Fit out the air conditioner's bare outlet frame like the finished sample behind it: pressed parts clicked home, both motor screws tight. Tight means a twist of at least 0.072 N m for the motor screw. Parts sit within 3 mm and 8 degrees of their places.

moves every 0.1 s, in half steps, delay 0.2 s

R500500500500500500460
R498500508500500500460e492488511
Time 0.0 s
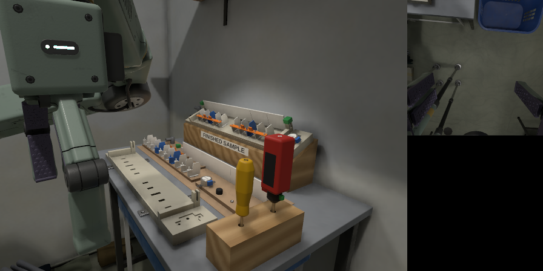C516 R473533295500600500562500421119e458513374

R495498519500500500460e482476529
R490496544500500500460e462458555
R483494569500500500460e440444581
R480492591500500500460e416434600
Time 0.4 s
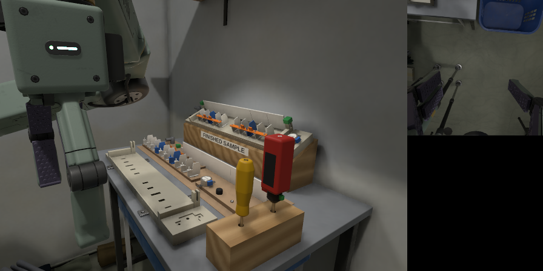C516 R471533299500600500561500421096e454508380

R475490603500500500460e411454600
R474492606498500501460e422492589
R475492608499500503460e419498584
R475492608501500502460e414494576
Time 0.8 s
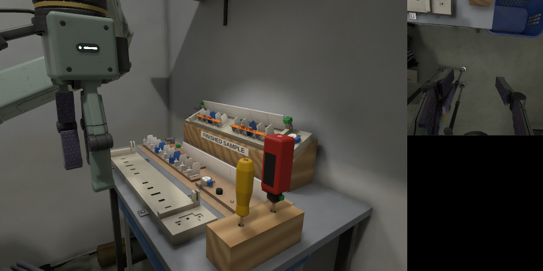C516 R466531322501600499561499421055e438500400

R474490606e411498570
R475492608e403496563
R476492609e399498557
R475490608e394492548
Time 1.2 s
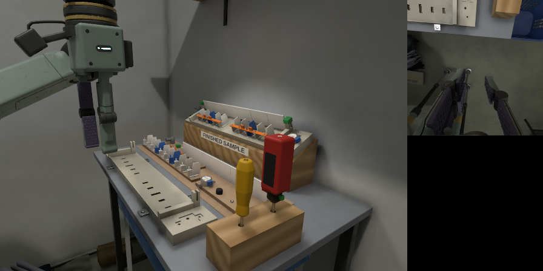C516 R462530341501600500562499421023e419500415

R474490606e396496540
R475492608e393490530
R475492610e399498524
R474492609e400492514
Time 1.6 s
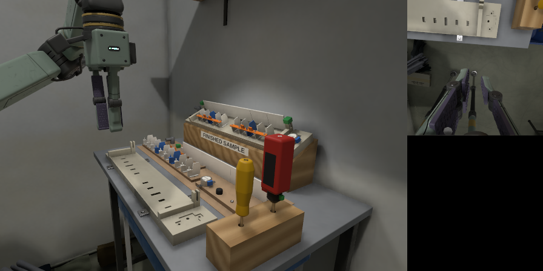C516 R457528363500600499561499421019e397499423

R474492606e409496509
R476492605e411490501
R475492608e421492498
R476492605e426484491
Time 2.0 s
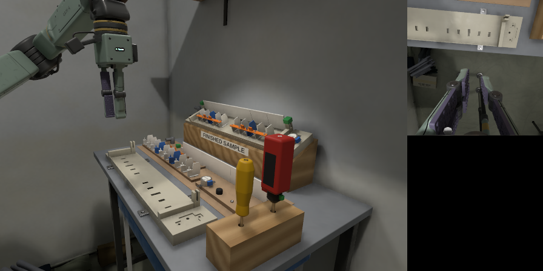C516 R451526385500600499561499421019e377498426

R477492595e443494493
R483494576e464504497
R488498552e482510501
R495500528e494504501
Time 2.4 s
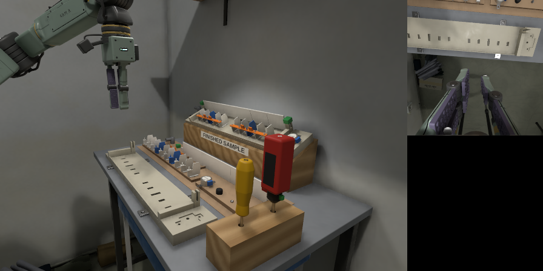C516 R446525406500600499562499421019e365497425

hold
hold
hold
hold
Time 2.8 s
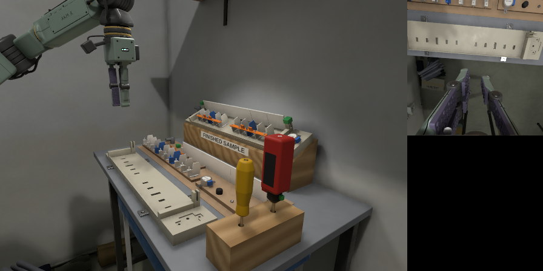C516 R446525408500600500562500421019e364498425

R501500502
R503502505501500497500
R507504512504500495500
R510506522505502493500e487500498
R516508532508504489500e482500496
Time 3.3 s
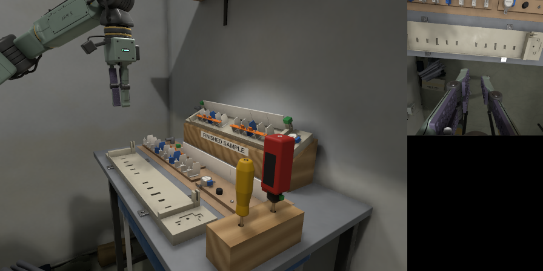C516 R446525409501600500562500421019e364499425

R520508544512504484500e480502497
R521508555515504482500e476504498
R523508565521506479500e470504496
R522506577524508477500e466510496
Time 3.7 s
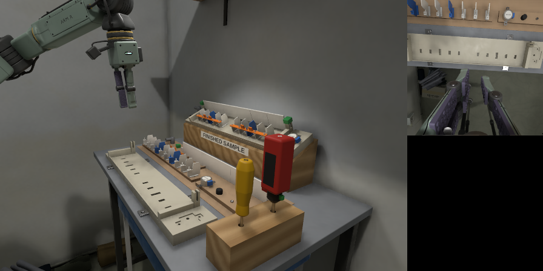C516 R450527417511599508559500419019e360499425

R522502589530512476500e462508494
R520496601537514477500e457508492
R516490610543516478500e453508490
R508482617548518480500e450512489
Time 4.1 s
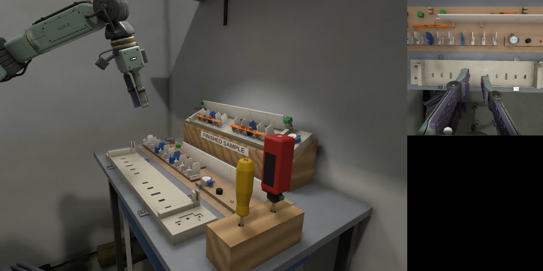C516 R455528432525594523554506416019e353500424

R499474626556520482500e446512485
R490462627564524487500e442512482
R481454625571526495500e440514479
R473444616576526501500e439516477
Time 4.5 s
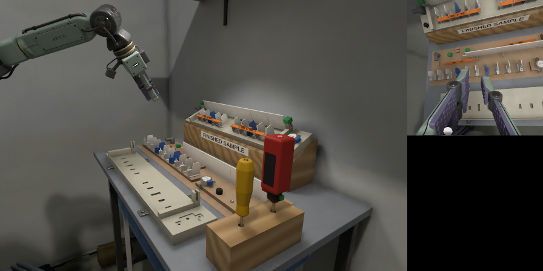C516 R456524457541577549545529416019e343503421

R462438608583528509500e436516472
R454432594588530518500e434516468
R449432577591530527500e435518465
R449434556593530535500e436518463
